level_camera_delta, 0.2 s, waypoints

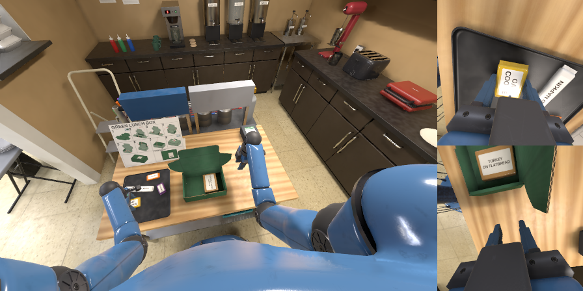R 119 732 424, -17 99 -3, -18 0 98, 38. L -502 878 249, 0 100 0, -31 0 95, 57. Base. Camera 896, 0 79 61, 100 0 0

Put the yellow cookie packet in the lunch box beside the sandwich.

R500500500500501500500 L500468500499500500494 B500500500
